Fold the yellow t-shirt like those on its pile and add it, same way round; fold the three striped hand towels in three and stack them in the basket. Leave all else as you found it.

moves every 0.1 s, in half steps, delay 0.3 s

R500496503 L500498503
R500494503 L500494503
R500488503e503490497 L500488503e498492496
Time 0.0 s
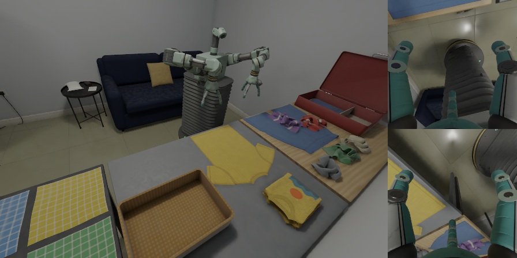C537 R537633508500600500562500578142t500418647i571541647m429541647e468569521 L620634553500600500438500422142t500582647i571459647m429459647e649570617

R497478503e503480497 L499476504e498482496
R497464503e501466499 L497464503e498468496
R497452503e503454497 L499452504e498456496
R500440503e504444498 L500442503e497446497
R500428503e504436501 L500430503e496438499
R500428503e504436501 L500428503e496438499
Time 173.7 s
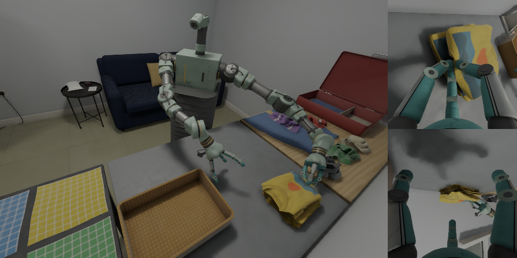C537 R553652374566568468568464564142t500418647i571541647m429541646e474607452 L651659366456554428450419469000t500514646i506500649m497497648e639605464

hold
hold
hold
hold
hold
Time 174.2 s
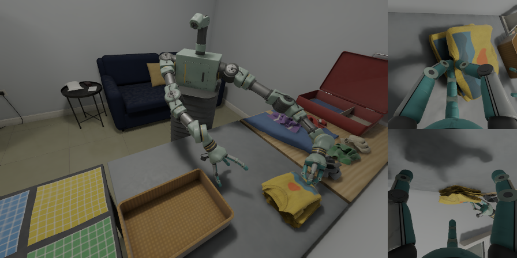C537 R556655373567566467568463564142t500418647i571541647m429541646e481606453 L651659366456554428450419469000t500514646i506500649m497497648e639605464

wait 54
Lt500471480i460520460m537523461
Lt500478487i470514473m527517474
Lt500494495i493501490m505504491
L498494506t500505500i510491497m487494498
Lt500508501i513490498m484492499
Lt500508502i514490500m483492500
L496494507i509495501m490495501
Lt500501500i503499501
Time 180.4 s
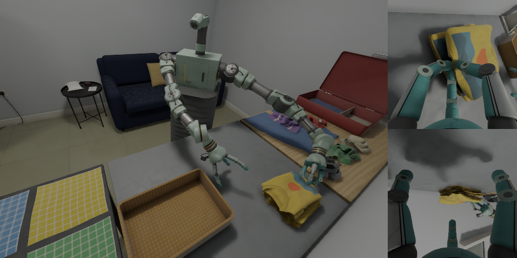C537 R556655373567566467568463564142t500418647i571541647m429541646e481606453 L652659366456554428450419469007t500516645i509495645m493495645e639605464

L501494511i499501501
L505492515t500495498i496502499m501501500
L510490519t500491497i492505496m507504497
L513488522t500500501i499500500m500500501
L514488523t500503501i502499501
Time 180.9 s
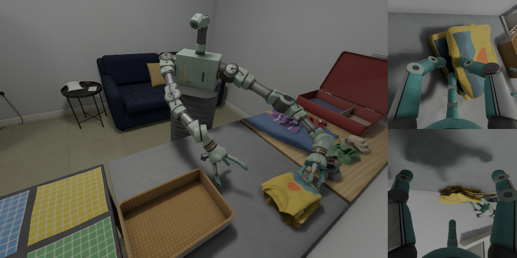C537 R556655373567566467568463564142t500418647i571541647m429541646e481606453 L652659366456554429450419469027t500522647i519489647m482490646e639604464

L513488522501500499500
L510480522502500494500
L504468522506500490500
L502460525508500485500
L499454526509500484500
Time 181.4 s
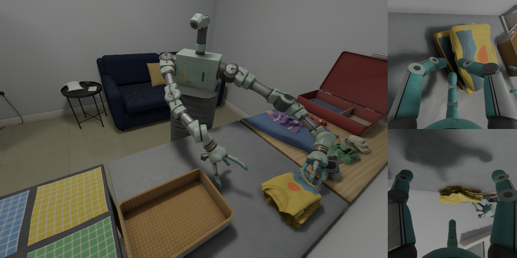C537 R556655373567566467568463564142t500418647i571541647m429541646e481606453 L655658369456555429450419469025t500521647i518490646m482490647e640603466

L497454524510500482500
L496454523510500482500
L485452516512502481500
L472450510511506478500
L462448504513510477500
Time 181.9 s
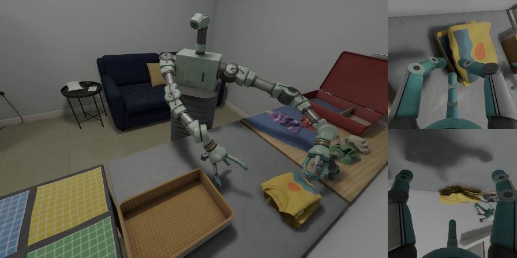C537 R556655373567566467568463564142t500418647i571541647m429541646e481606453 L656652373461561431444425465026t500521646i518490646m482490647e646595473

L457448500513510474500
L456448498513510474500
L456448498514510472500
L457446500514510472500
L457446500514510472500
